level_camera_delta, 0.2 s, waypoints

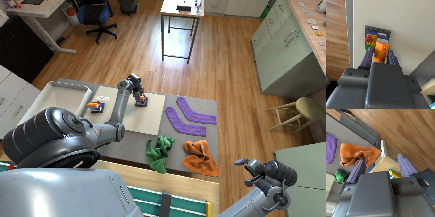R 423 716 -11, 0 100 0, 60 0 -80, 94. L -186 840 510, 0 100 0, -8 0 -100, 42. Base. Head 53 64. Camera 950, 0 90 44, 100 0 0

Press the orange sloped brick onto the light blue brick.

R500500500 L492475502 B500500500
